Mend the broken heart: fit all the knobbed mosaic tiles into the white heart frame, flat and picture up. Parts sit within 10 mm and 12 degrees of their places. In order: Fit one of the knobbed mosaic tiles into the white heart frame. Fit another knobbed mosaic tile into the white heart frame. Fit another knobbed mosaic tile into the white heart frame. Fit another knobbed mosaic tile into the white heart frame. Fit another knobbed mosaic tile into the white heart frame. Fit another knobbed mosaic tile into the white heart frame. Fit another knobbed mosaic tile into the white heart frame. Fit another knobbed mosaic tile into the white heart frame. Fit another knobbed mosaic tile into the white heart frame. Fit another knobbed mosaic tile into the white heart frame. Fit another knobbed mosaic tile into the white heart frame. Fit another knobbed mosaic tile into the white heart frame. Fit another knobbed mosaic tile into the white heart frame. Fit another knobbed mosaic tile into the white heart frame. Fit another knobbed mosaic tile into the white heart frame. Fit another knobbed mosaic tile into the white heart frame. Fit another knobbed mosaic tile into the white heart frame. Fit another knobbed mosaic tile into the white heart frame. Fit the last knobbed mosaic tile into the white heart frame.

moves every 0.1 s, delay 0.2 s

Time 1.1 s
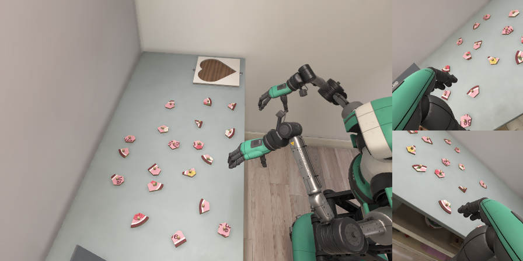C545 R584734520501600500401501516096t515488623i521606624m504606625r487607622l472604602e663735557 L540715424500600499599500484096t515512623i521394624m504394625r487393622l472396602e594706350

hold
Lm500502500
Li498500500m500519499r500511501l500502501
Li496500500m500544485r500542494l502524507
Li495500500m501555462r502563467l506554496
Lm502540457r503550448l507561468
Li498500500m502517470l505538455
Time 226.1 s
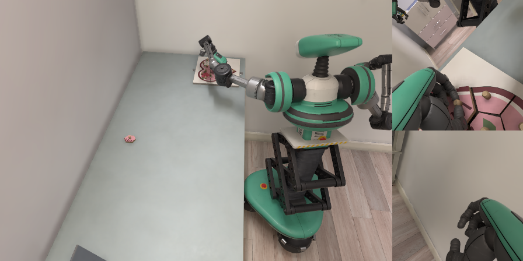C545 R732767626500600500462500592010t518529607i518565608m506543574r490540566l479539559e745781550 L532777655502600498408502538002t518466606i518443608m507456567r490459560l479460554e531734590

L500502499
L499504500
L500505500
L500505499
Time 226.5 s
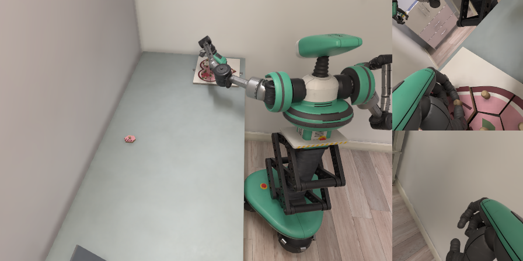C545 R732767626500600500462500592010t518529607i518565608m506543574r490540566l479539559e745781549 L532779655502600499408503538002t518466606i518443608m507456567r490459560l479460554e530735590

L500504499
L500503500
L500501500
hold
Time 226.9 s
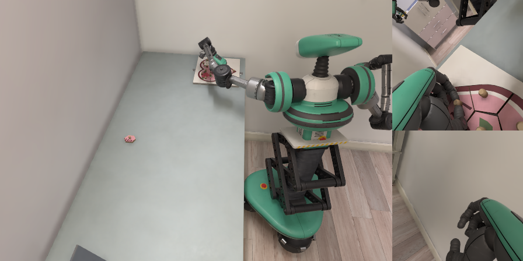C545 R732767626500600500462500592010t518529607i518565608m506543574r490540566l479539559e745781549 L532780654502600499408503538002t518466606i518443608m507456567r490459560l479460554e530736589

hold
L500500500501500500500t500499499i500502499
Lt500499500i500501500
Lt500501500i500499500
L500499499t500502500i500498500
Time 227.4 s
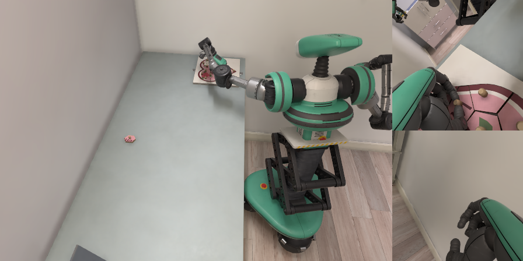C545 R732767626500600500462500592010t518529607i518565608m506543574r490540566l479539559e745781549 L532781655502600499408503538002t518466606i518443608m507456567r490459560l479460554e530736589

L500495499t500503500i500497500
L499490500t500503500i500497500
L498484500500498500500t500504500i499494499m500500503r500500502l500500502
L494482499499494500500t500502500m500501505r500501503
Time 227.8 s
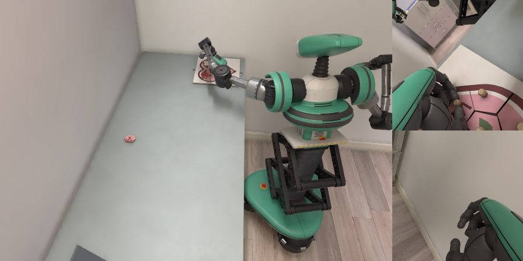C545 R732767626500600500462500592010t518529607i518565608m506543574r490540566l479539559e745781549 L532779654502600500408502538006t518469606i518440608m507456567r490459560l479460554e530735589

L483484497499485500500m500501505r500502503
L472487495500474500500i500499500m500500504r500501503l500500502
L460492493500463500500
L451496492500456501500m500500502r500500502l500500502e478497463
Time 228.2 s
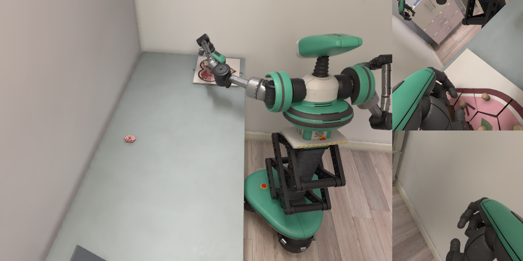C545 R732767626500600500462500592010t518529607i518565608m506543574r490540566l479539559e745781550 L527772654502600499403502522010t518471606i518435607m507457572r490460563l478460556e526733585

L447499491500453501500r500500502e478495460
L446499491501452500500
L446500492501451500500r500499501
L447499492500451501500l501501501
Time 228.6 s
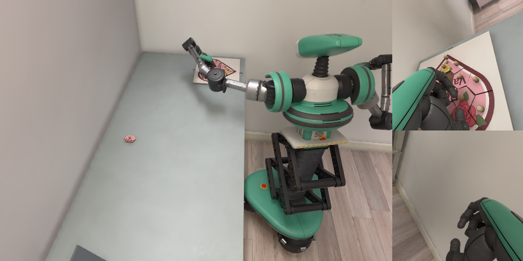C545 R731767626500600500462500592010t518529607i518565608m506543574r490540566l479539559e745781549 L506771650501600500409501458010t518471606i518435607m507457574r490460566l478460558e518732569

L447499492500452501500
L447499492500452500500
L447500492500451500500
L447501492500451501500
